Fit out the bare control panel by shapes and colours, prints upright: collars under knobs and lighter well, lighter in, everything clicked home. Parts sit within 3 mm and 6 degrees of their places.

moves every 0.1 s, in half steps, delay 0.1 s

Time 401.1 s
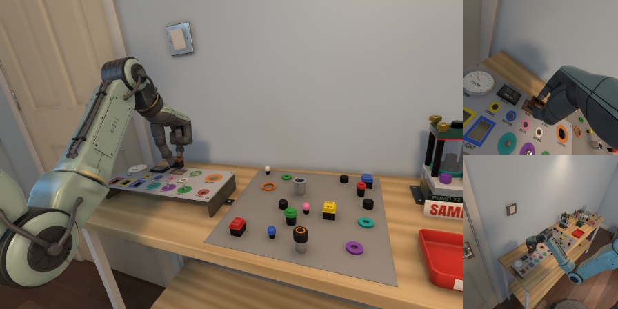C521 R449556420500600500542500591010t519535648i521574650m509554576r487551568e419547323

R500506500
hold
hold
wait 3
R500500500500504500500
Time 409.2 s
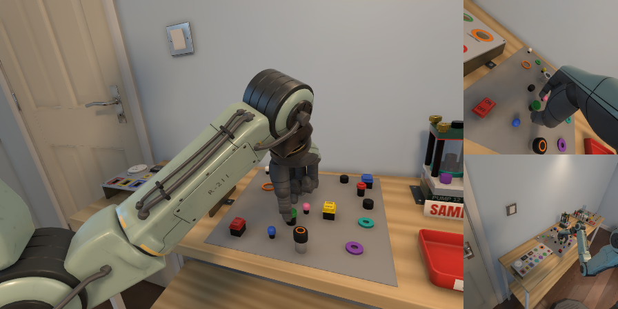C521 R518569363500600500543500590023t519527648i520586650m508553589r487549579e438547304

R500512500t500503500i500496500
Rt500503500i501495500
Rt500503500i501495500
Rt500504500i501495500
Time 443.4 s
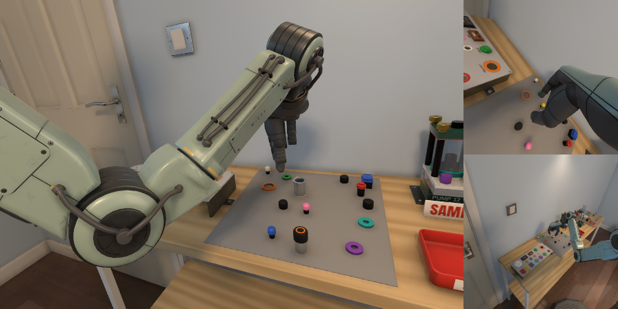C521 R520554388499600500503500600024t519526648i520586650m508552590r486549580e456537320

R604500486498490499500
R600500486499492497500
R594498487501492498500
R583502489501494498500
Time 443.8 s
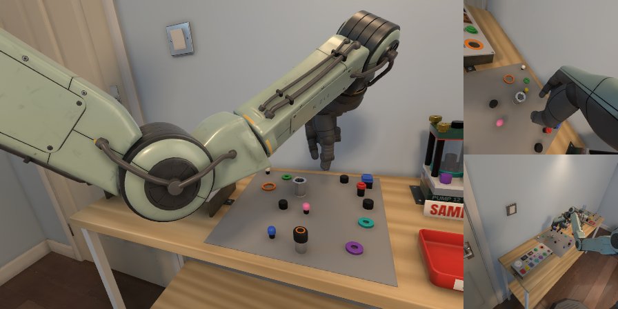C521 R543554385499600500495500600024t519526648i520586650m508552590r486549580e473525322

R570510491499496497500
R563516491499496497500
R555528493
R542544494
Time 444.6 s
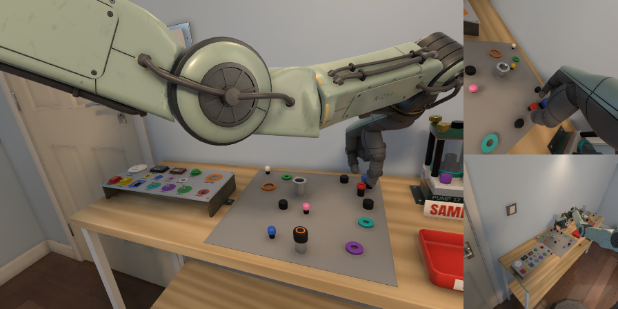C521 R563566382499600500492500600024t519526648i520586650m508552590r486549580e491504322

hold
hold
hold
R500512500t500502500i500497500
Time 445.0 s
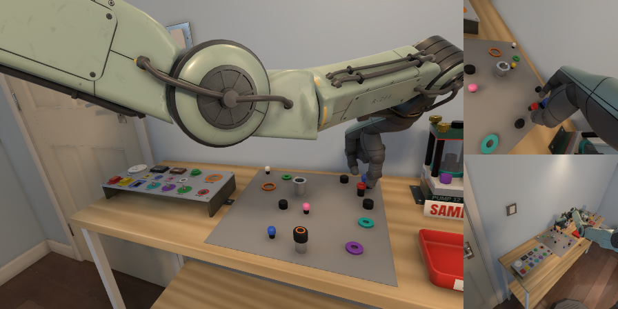C521 R563566382500600500492500600024t519526648i520586650m508552590r486549580e491505322

R500522500t500504500i500495500
R502524501t500504500i500495500
R502520501t500504500i500495500
R500512500t500504500i500495500
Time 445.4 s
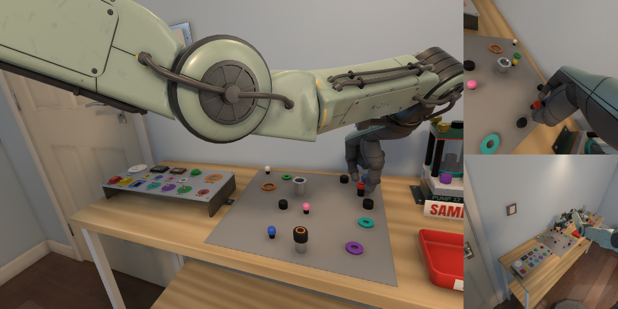C521 R563571382500600500492500600018t519530648i520582650m508552589r486549580e491504323

Ri501494500
Rt500504500i501494500
Rt500504500i501494500
Rt500504500i500494500
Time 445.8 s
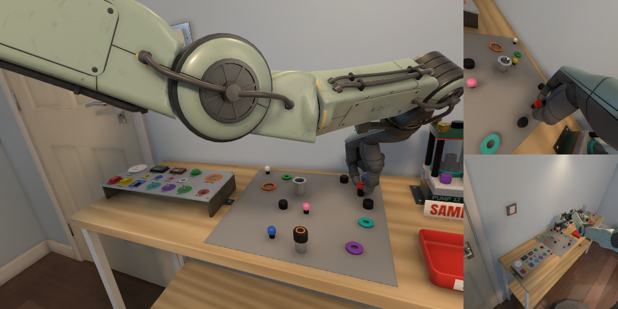C521 R563571382500600500492500600010t519535649i521575650m508552590r486549580e491504323

Rt500504500i500494500
Rt500501500i500498499
R500500500500498500500t501505499i501494498m500500498r500500498
Rt501509497i502491496m500500496r500500496
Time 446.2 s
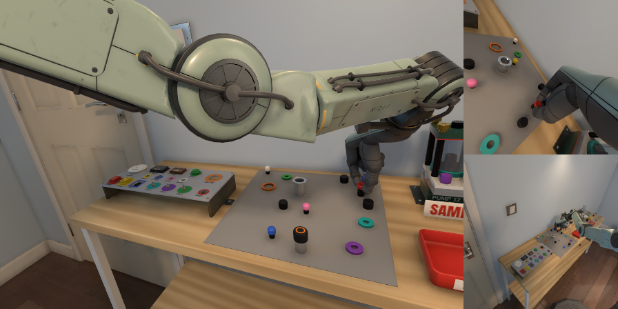C521 R563571382500600500491500600007t519536649i521572650m508552590r486549580e491504323

R500500500t501510497i502490497
Rt501511497i502490497m500500496r500500496
Ri501490497m500500496r500500497
R500496500m500500496r500500497
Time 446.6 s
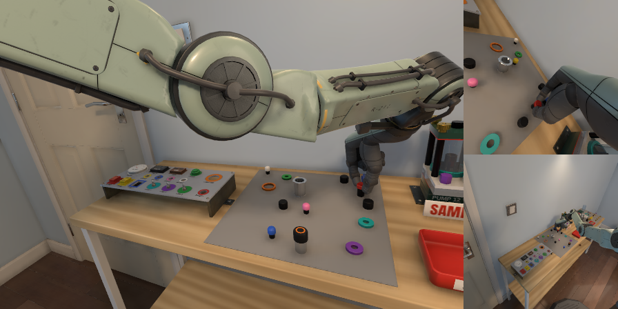C521 R563571382500600500491500600005t520537648i522571650m508553584r486549575e491503323

R500476500m500500496r500501497
R497456501
R487438501m500500496r500501497
R476430501
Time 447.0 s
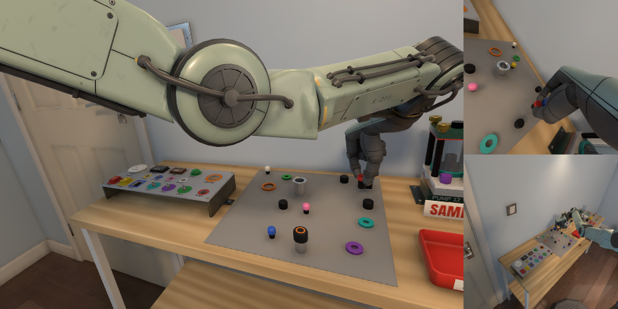C521 R563565382500600500491500600005t520537648i521571650m508553580r486550571e491505323

R464438500500502500500m500501497r500501497
R452458500500506500500
R442472501499508502500
R435478501499508502500
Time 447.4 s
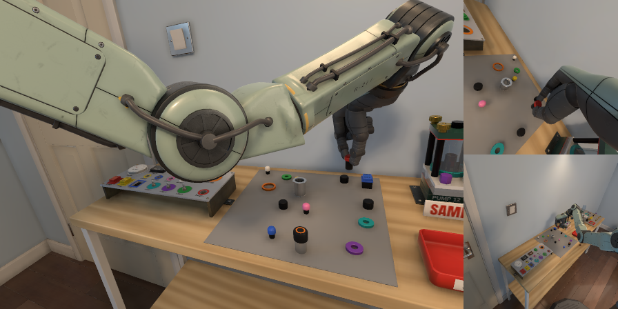C521 R554553382501600500494500600006t520537648i521571650m508554576r486551568e484514322

R427488503501510503500
R420496503501512503500
R411500502499516502500
R401500502499518502500
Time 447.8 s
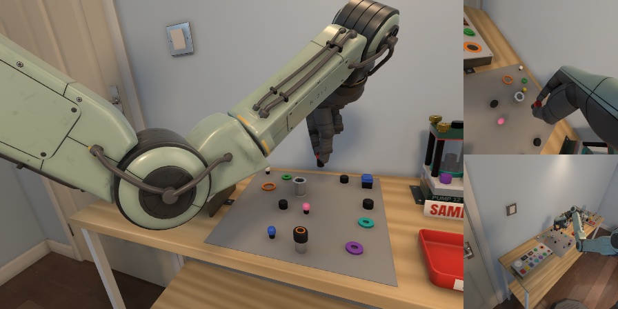C521 R538550383501600500503500600006t520537648i521571650m508554576r486551568e472526320

R395502501499520502500
R394502503499522502500
R391502503501524503500
R391502503501522503500
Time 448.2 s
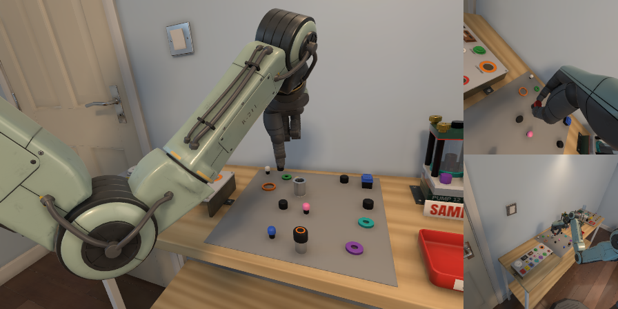C521 R515550383501600500519500598006t520537648i521571650m508554576r486551568e454539317

R391502503499520502500
R391502503499520502500
R392502501499518502500
R396502502499516502500
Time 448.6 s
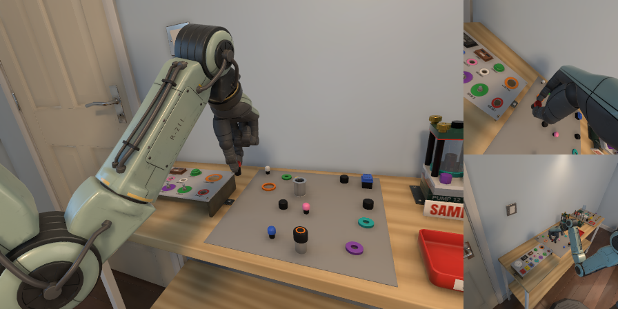C521 R490550384501600500535500594006t520537648i521571650m508554576r486551568e435547313

R410510503499512502500
R431526503501506503500
R458536502501502503500
R483534501
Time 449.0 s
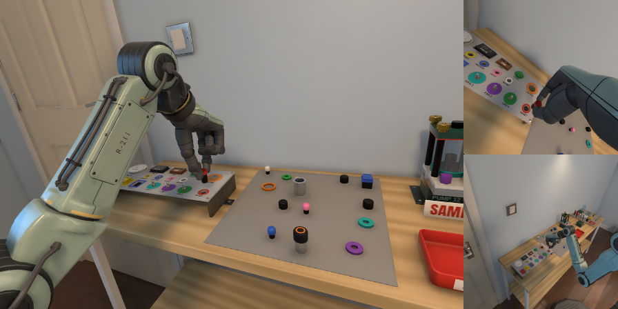C521 R472554385500600500542500591006t520537648i521571650m508554576r486551568e421550306

R496526500
hold
hold
hold
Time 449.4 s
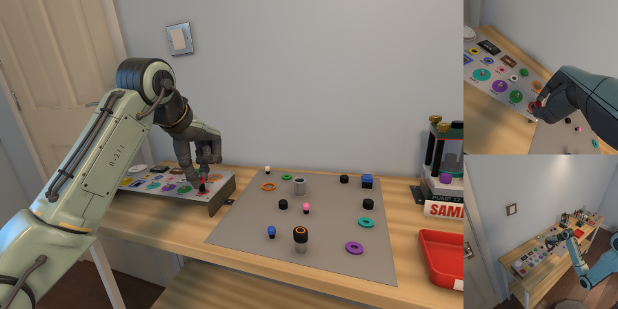C521 R471558385500600500542500591006t520537648i521571650m508554576r486551568e418551302

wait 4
R502502501498500499500
R502504504496500500500
R501504506
R501504503
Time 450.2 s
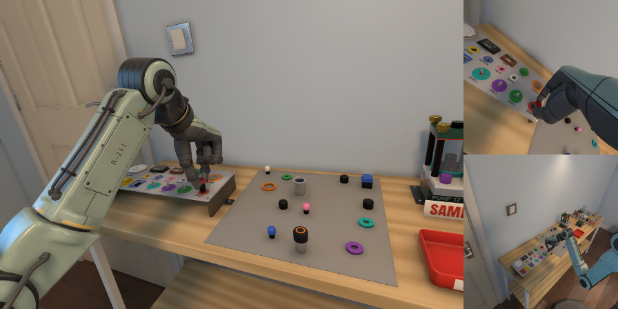C521 R472559385500600498542502591006t520537648i521571650m508554576r486551568e418551303

R500504500
R500508500
R500510500
R500512500
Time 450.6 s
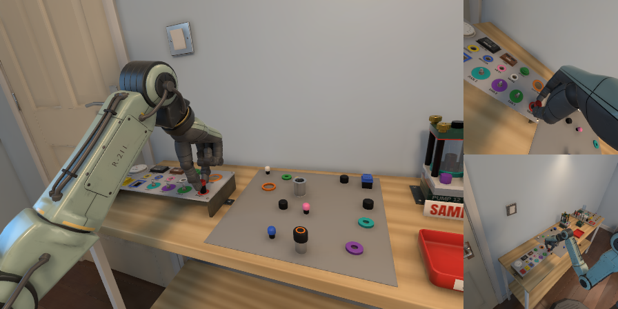C521 R472560385500600498542502591006t520537648i521571650m508554576r486551568e418551303

R500512500
R500512500
R500508500
hold
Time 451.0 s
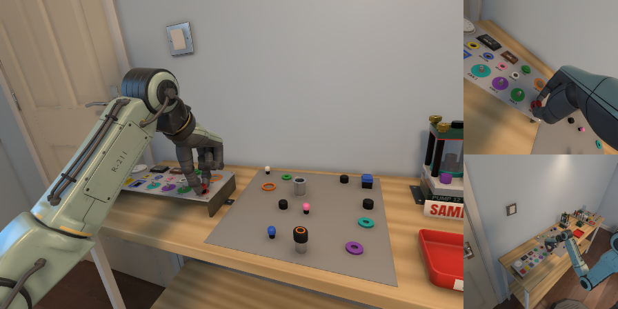C521 R472563385500600498542502591006t520537648i521571650m508554576r486551568e417551302

hold
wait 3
Rt500505499i501495499
R500498500t500501500i500499500
Rt500499500i500501500
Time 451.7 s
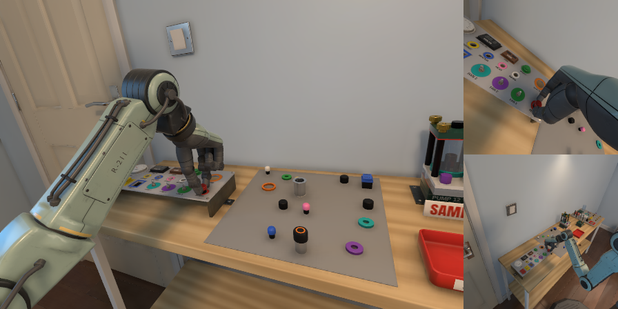C521 R472563385500600498542502591007t520537648i521572650m508554576r486551568e417551302

hold
Rt500499500i500501500
R500496500t500499500
R501486498t500496500i499503500
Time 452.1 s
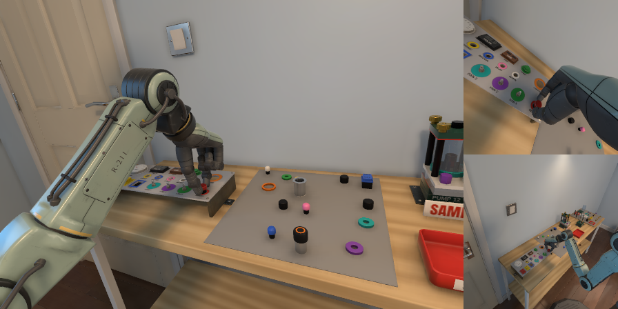C521 R472563385500600498542502591009t519535649i521573650m508554576r486551568e417551302

R498476496t500497500
R493478486i499504500m500500502r500499503
R489486476502500501500t500501500m500497505r500499506
R487500472i500502500m500499508r500497508
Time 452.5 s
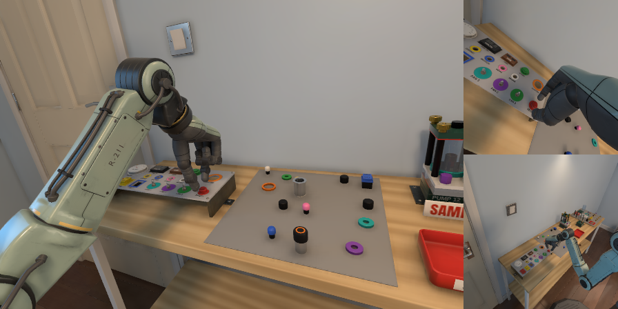C521 R471558383500600499542501591014t519532649i521577650m508553578r486550570e418551302

R489510474503500499500m500500504r500499507
R494522484m500500503r500500505
R498530496m500500503r500500503
R500532500r500500502
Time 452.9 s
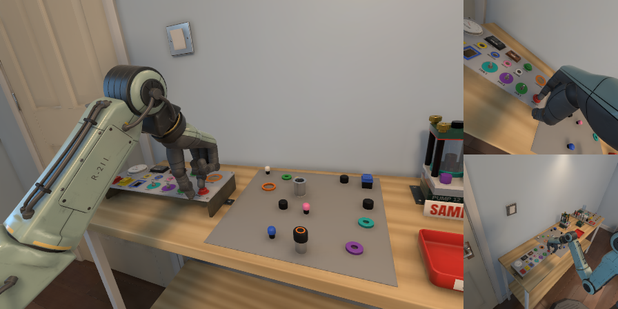C521 R469560379500600501542499591012t519533649i521577650m508552584r487549578e413552297

R499540497i499502500m500500503
R498540496i499504501m500500503
hold
Ri499505502m500501502
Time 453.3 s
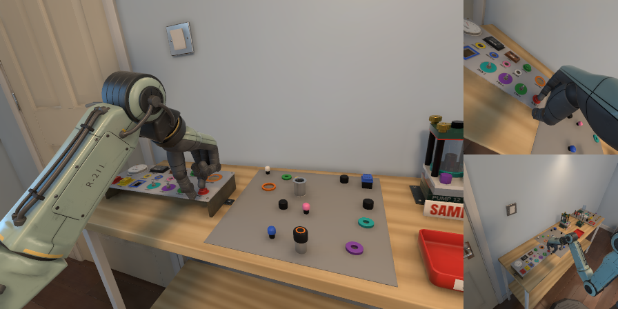C521 R469561380502600504542495591011t519533649i521576649m508552588r487549580e411552295

Ri499506502
R498534496t500497500i498510502
R499516497t500494500i498515502
R506494499t500491500i497520502
R534472506t500490500i498524501
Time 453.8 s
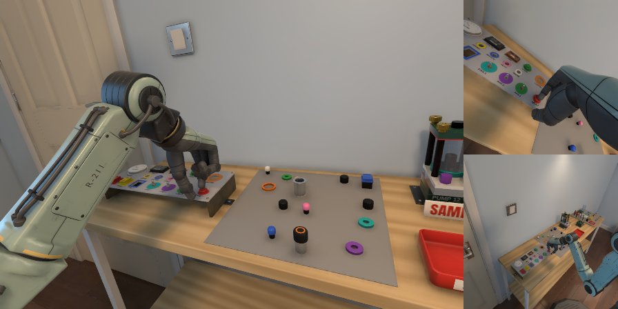C521 R469561379501600503542497591016t519530649i521578649m508553589r487549580e412552295

R564456511i499513500
R588466512t500496500i501499499
R599486512i501493500
R606496514i501494500
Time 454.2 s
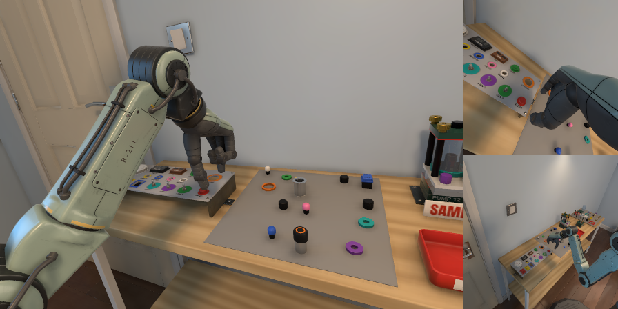C521 R481555381500600500542500591035t519521649i519599650m508553589r487549580e423550305

R606500514
R604500512
R604500512i500499500
R604500512
